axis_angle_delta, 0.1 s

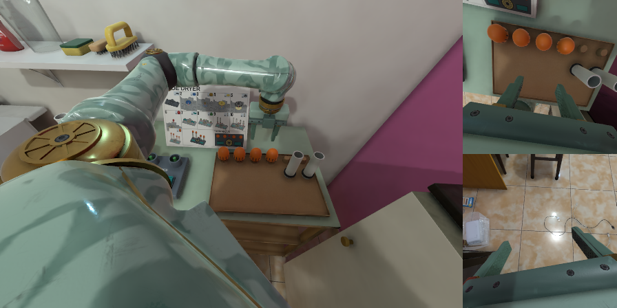R -203 -455 516, -41 -42 -81, -84 51 16, 110. L 458 302 1015, 3 5 -100, 69 -73 -1, 59. Base. Head 50 49. Camera 109 60 1391, 43 50 -75, 76 -65 0

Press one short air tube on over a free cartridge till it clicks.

right position: 0.0 0.0 0.0
left position: 3.9 -3.8 -1.2; rotation: -0.09 0.07 -0.99 8.5
base: 0.0 0.0 0.0
